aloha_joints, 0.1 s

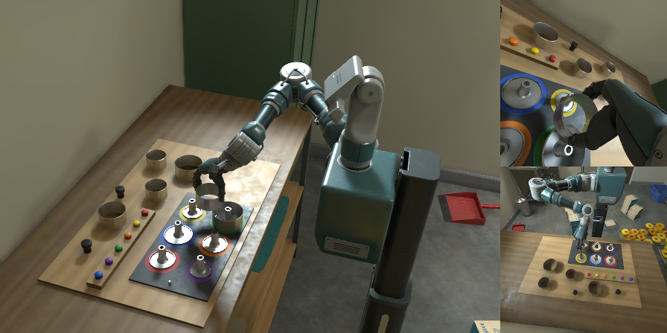R joints 102 52 -110 133 -129 87 -74, 460 -147 116, 0 0 -100, 93 -36 0, 73, tips 15 3 125, 25 92 126, 6 91 125, -10 43 56, -22 42 51. Torso joints 695. Base. Camera 20 1081 1135, 21 -79 -58, -96 -28 4
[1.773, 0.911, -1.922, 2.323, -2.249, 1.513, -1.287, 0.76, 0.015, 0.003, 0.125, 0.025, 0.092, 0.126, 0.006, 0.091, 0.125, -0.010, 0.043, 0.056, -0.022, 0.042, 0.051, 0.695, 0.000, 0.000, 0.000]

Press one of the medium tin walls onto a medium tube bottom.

[1.760, 0.762, -1.898, 2.366, -2.212, 1.579, -1.171, 0.60, 0.022, 0.069, 0.101, 0.021, 0.056, 0.121, 0.006, 0.059, 0.118, -0.010, 0.042, 0.056, -0.021, 0.041, 0.052, 0.696, 0.000, 0.000, 0.000]
